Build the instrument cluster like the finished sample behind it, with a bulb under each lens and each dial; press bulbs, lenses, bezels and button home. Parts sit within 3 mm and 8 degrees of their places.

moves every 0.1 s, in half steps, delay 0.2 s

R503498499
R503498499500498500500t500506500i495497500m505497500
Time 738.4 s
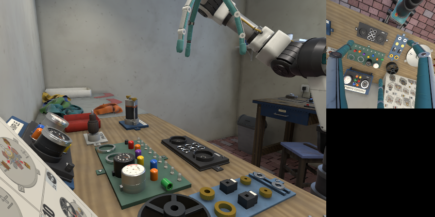C512 R524488380500600500531500405175t500404700i583548700m417548700e546432464

R501498498500494500500t500512500i490494500m510494500
R499498497500488500500t500512500i490494500m510494500
R495498496500482500500t500511500i491495500m509495500
R493500495500474500500t500511500i490495500m510495500
R490502493500466500500t500511500i490495500m510495500
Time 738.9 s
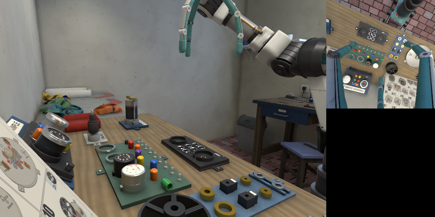C512 R524488380500600500535500406155t500416700i573542700m427542700e546433464

R487502495502460501500t500511500i491495500m509495500
R485502494501456503500t500511500i491494500m509494500
R485502494499456502500t500511500i491494500m509494500
R485504494500456500500t500511500i490494500m510494500
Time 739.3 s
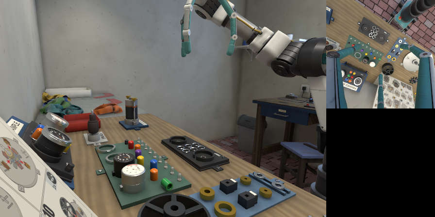C512 R521489379500600500553500415128t500430700i561536700m439536700e544435463

R485504494500456500500t500511500i490494500m510494500
R485504494500456500500t500511500i490494500m510494500
R487506495500456500500t500511500i490494500m510494500
R485506494500456500500t500512500i490494500m510494500
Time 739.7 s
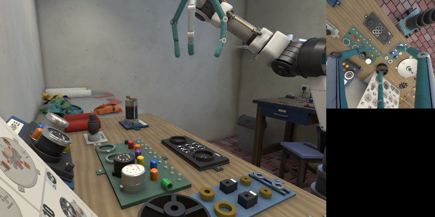C512 R518489378500600500573500432099t500445700i549528700m451528700e542438461

R485508494500456500500t500512500i490494500m510494500
R486508492500456500500t500512500i489494500m511494500
R485510494499456502500t500512500i489494500m511494500
R485510494499456502500t500513500i489494500m511494500e493508495
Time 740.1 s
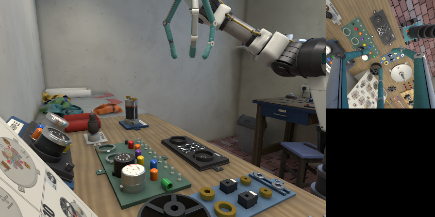C512 R515491378501600500589499454070t500460700i537521700m463521700e540440460

R485512494499456502500t500513500i489494500m511494500e492512494
R485510494500456500500t500513500i489494500m511494500e492512494
R485512494500456500500t500506500i489494500m511494500
R485512494500456500500t500506500i495497500m505497500
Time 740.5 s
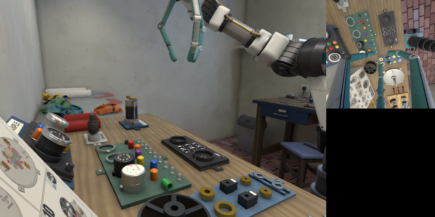C512 R512493377500600500598500479039t500476700i523513700m477513700e539442459

R485516494502456501500t500502499i498499499m502499499
R485516494499456502500t500512497i489494496m511494496
R485516494499456502500t500501500i498499500m502499500
R487516495499456502500
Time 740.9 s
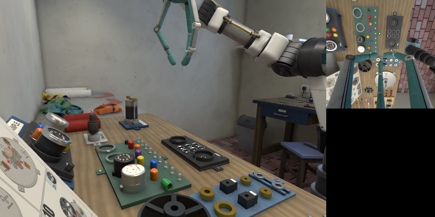C512 R509495376500600500600500505022t500484699i516509699m484509699e537445457

R487516495500456500500
R485518494500456500500
R485520494500456500500
R485520494500456500500
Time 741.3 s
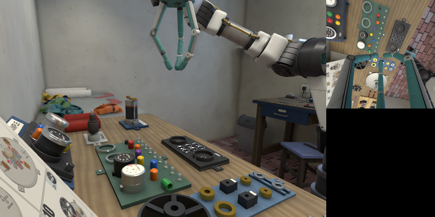C512 R506499375500600500595500532018t500485700i513508700m487508700e535448456

R485522494500456500500
R485522494500456500500
R485524494499456502500
R485524494499456502500
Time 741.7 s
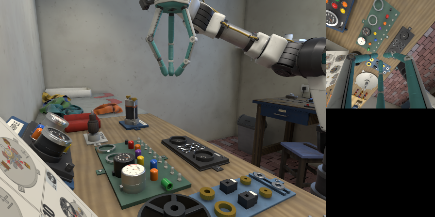C512 R503502374501600500583500555019t500484700i513508700m487508700e533451455

R485524494499456502500
R485524494500456500500
R485526494500456500500
R485528494502456501500
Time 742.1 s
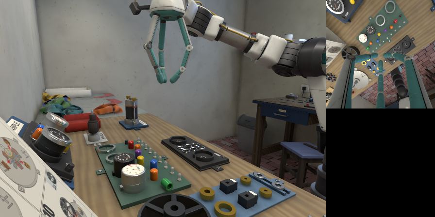C512 R500507374500600499566500575019t500484700i513508700m487508700e532454454

R485528494499456502500
R487528495500456500500e493516495
R485528494500456500500
R484530496500456500500
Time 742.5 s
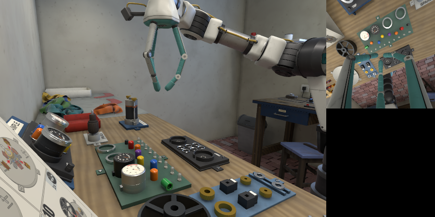C512 R497512373500600500543500590019t500484700i513508700m487508700e530458453

R485530494499458502500
R487530495499462502500
R491522496500468500500
R495516496500476500500
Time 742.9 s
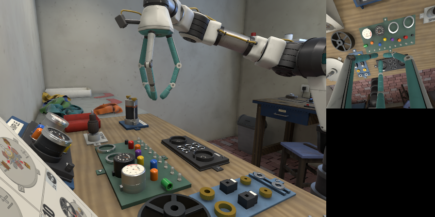C512 R494517372500600500519500598019t500484700i513508700m487508700e529460452

R497510497500486500500
R499506497500492500500
R501502498500496500500
hold
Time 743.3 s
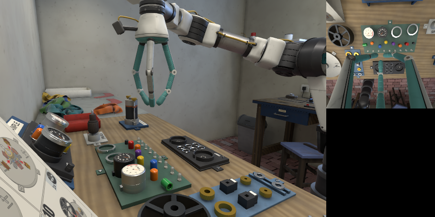C512 R492520372500600500505500600019t500484700i513508700m487508700e529462452

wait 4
R505496498
hold
hold
hold
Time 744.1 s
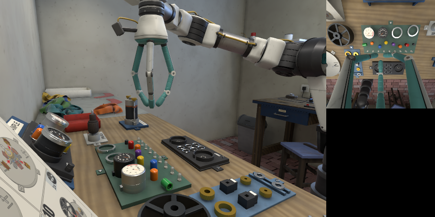C512 R492521371501600500504500600019t500484700i513508700m487508700e529462452

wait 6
R505506504501500503500
R504516510
R504530521
R502542531
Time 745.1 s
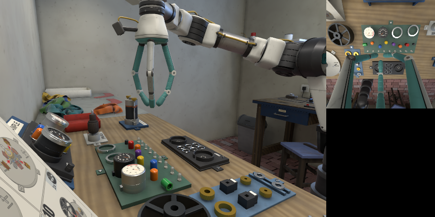C512 R492521372500600500504500600019t500484700i513508700m487508700e529462453

R503562543
R504580552
R506594553
R506600548e501548553
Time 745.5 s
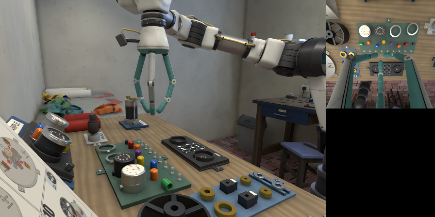C512 R492530378499600500504500600019t500484700i513508700m487508700e528467460

R503606538e501546539
R503606529
R502594516
R503578508
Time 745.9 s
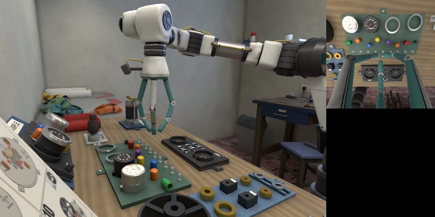C512 R493547386500600500504500600019t500484700i513508700m487508700e529475468

R504554502
R504534500
R503520499
R501510498
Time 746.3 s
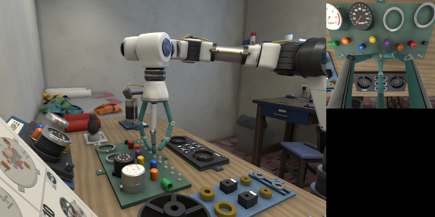C512 R493560387500600500504500600019t500484700i513508700m487508700e528480469

hold
R503500499
hold
hold
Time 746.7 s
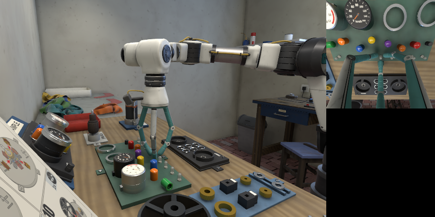C512 R493563387500600500504500600019t500484700i513508700m487508700e528481469

Rt500505500i496497500m504497500
hold
Rt500505500i495497500m505497500
Rt500505500i495498500m505497500
Rt500505500i495498500m505498500
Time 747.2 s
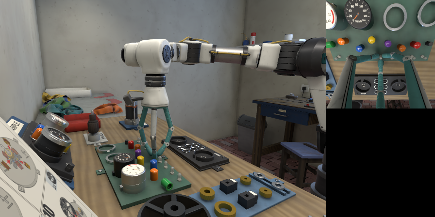C512 R493563387500600500504500600009t500489700i510505700m490505700e528481469

Rt500502499i497498499m503499499
Rt500505497i492495496m508495496
R503500499t500509495i487492493m513492493
R503496499t500511496i485492493m514492493
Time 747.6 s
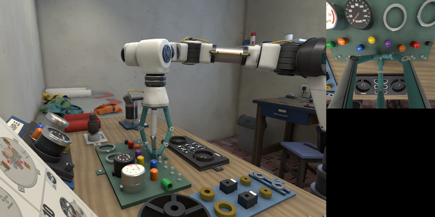C512 R493563387500600500504500600007t500491699i509505700m492505700e528481469

R503488499i486492494
R506476501
R512466503
R531460509
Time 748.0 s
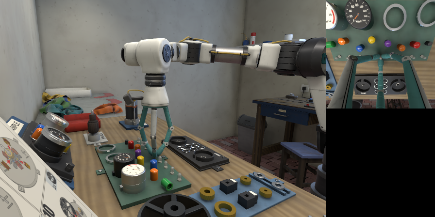C512 R493561388500600500504500600005t500492699i508505699m492504699e528481469

R559460519
R586468528
R598478535e523486558
R594490534
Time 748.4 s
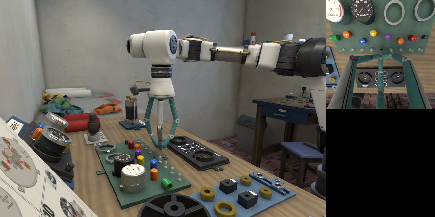C512 R501555390499600500504500600005t500492699i508505699m492504699e530478474

R581502528
R559510519
R537514511
R518514503
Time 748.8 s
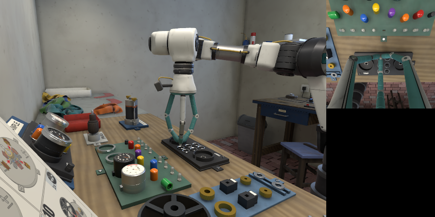C512 R515555396499600500504500600005t500492699i508505699m492504699e534477482

R508512501501500498500
hold
R503504499
hold
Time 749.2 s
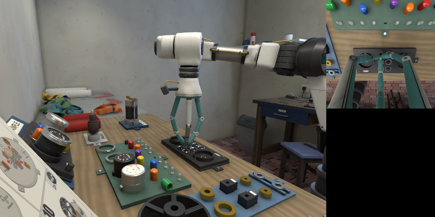C512 R517557396500600500504500600005t500492699i508505699m492504699e534478483

hold
hold
R503506499
R503512499
R503518499
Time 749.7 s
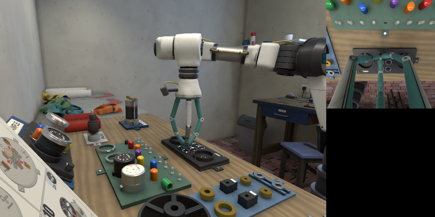C512 R517558396500600500504500600005t500492699i508505699m492504699e534478483

R503514499
R503510499
R503506499
hold
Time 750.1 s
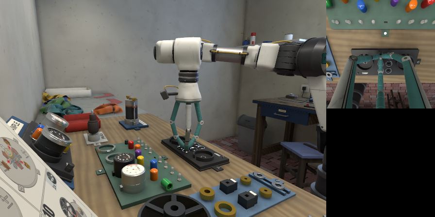C512 R518560396500600500504500600005t500492699i508505699m492504699e534479483

hold
hold
Rt500507497i489494495m510495496
Rt500502499i496498499m504498499
Rt500499500i501500500m499500500
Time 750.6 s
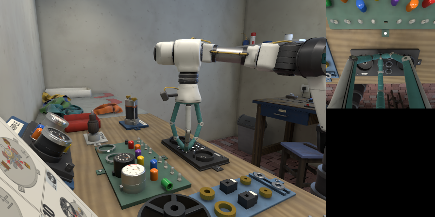C512 R518561396500600500504500600005t500491699i508505699m492504699e534480483

Rt500499500i501501500m499501500
Rt500498500i502501500m498501500
Rt500498500i502501500m498501500
Rt500496500i503502500m497502500
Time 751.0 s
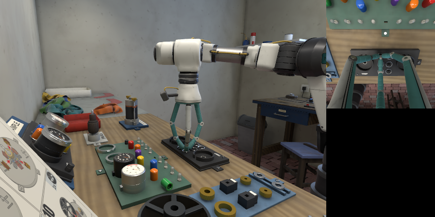C512 R518561396500600500504500600009t500490699i510505700m491505699e534480483

Ri503502500m497502500
Rt500497500
hold
R503496499
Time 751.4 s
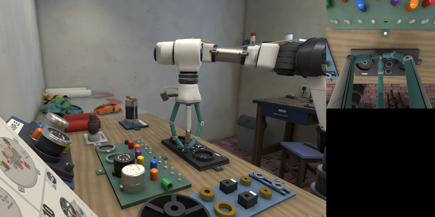C512 R517561396500600500504500600017t500485699i513508700m487507699e534480483

R503488499
R501476498m499500500
R490462498t500499501
R473456497500502500500
R437464495500506500500e497484488
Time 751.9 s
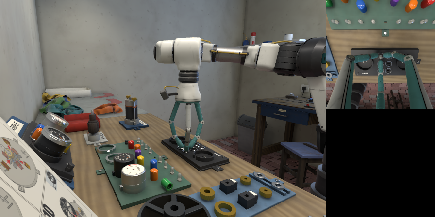C512 R517559396500600500504500600018t500485699i514508700m487508700e534479483

R405480494500510500500
R384498492500512500500
R381512493502512501500
R407528495501510503500
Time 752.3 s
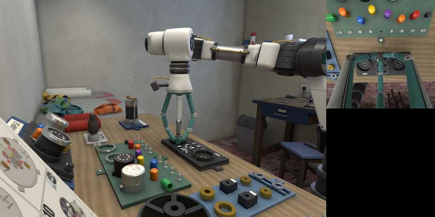C512 R506553396500600500508500600019t500484700i514508700m486508700e532477479

R436538497
R470540498
R489532500499502502500
R501522498
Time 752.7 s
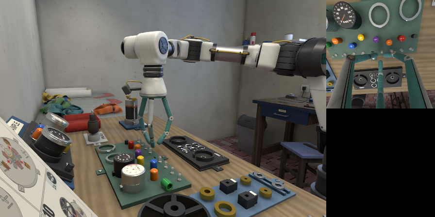C512 R491558395501600501513499599019t500484700i514508700m486508700e530479474

R503512499
hold
R503500499
hold
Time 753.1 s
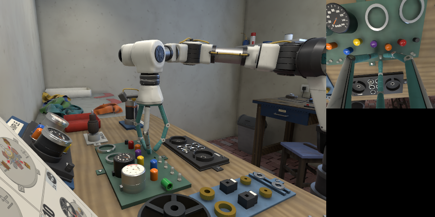C512 R489563395500600500514500599019t500484700i514508700m486508700e530482474

hold
Rt500506500i495497500m505498500
hold
Rt500506500
Rt500506500i495497500m504497500
Rt500506500i495497500m504497500
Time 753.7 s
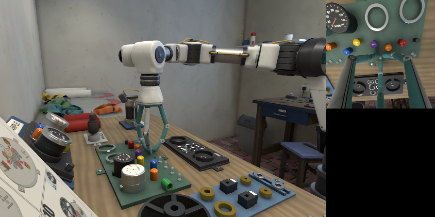C512 R489563395500600500514500599010t500489700i509505700m490506700e530482474

Rt500502499i498499499m502499499
Rt500506497i493496496m507496497
R503500499t500510495i488493494m512493494
Rt500512495i485491493m514491493
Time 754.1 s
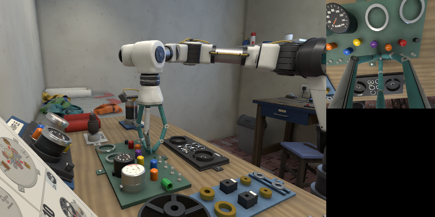C512 R489563395500600500514500599007t500491700i509505700m491506700e530482474

hold
R503494499
R503486499m514492494
R506476501
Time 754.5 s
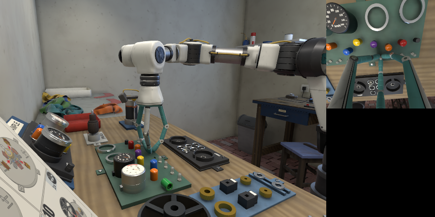C512 R489563395500600500514500599005t500492699i508505699m492505699e530482474

R512466503
R532460507
R560460517
R587468526e525480554
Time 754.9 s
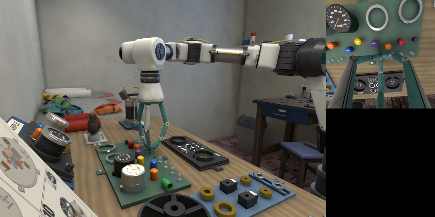C512 R490559396500600500514500599005t500492699i508505699m492505699e530480475

R602478531
R599490529
R584502523
R560510517
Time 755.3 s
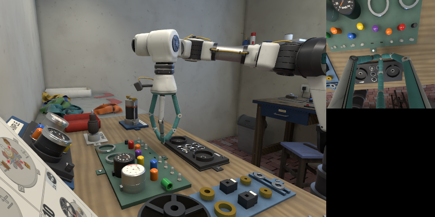C512 R501554399499600500514500599005t500492699i508505699m492505699e534477482

R537514509
R520514504
R508512501
hold
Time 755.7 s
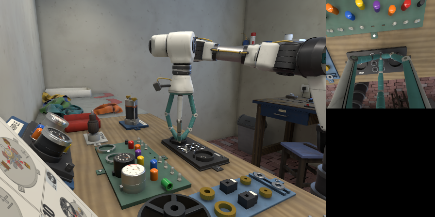C512 R513555403499600500514500599005t500492699i508505699m492505699e537478488

R503502499
hold
hold
R501508498
R501514498
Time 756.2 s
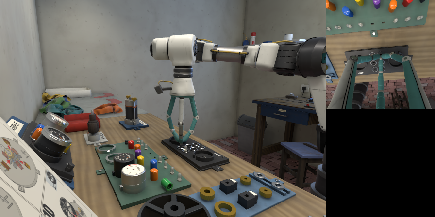C512 R514557403500600500514500599005t500492699i508505699m492505699e537478488

R503518499
R503516499t500510497i485493494
R503510499
R503506499
